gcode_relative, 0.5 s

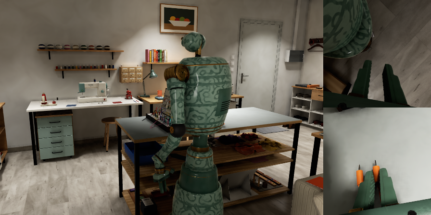R 257 -490 829, 36 66 -66, 88 -48 0, 10. L 106 259 554, -19 0 -98, -1 100 0, 20. Base. Camera -823 1432 1404, 62 -76 -20, -78 -63 1

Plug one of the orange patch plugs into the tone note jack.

T1 G91 G1 X-18.6 Y-53.9 Z112.8 A-16.8 B8.7 C-2.2 S0.0
